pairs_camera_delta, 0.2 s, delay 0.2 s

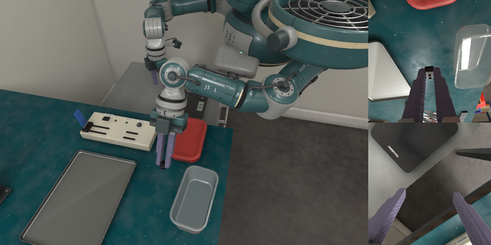R -87 -128 854, 2 67 74, 52 63 -58, 80. L -52 99 585, -14 90 41, 94 26 -24, 12. Camera 600, -2 -67 -74

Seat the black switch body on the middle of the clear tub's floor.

R: position x=+0 y=+0 z=+0 | L: position x=+70 y=+44 z=-39 rotation rx=+0.2 ry=-0.7 rz=-1.7 grip=-2
